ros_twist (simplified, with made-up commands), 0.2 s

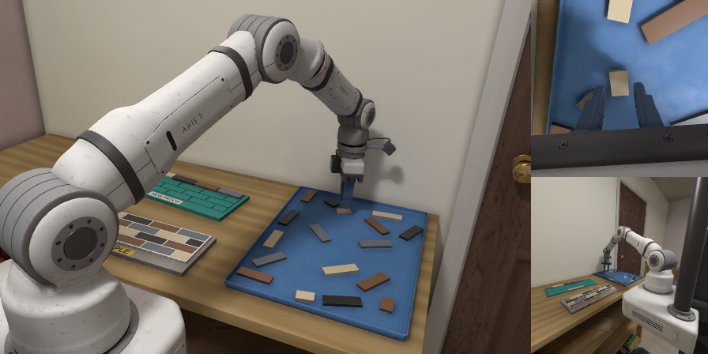R 722 -213 44, 1 0 -100, -92 -39 -1, 31. Base. Camera -263 -399 549, 84 34 -42, 39 -92 4

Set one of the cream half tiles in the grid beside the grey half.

twist: {linear: {x: 0.001, y: 0.000, z: -0.039}, angular: {x: 0.00, y: 0.00, z: 0.00}}
gripper: {position: 0.031}
cmd_vel: {linear: {x: 0.000, y: 0.000}, angular: {z: 0.00}}
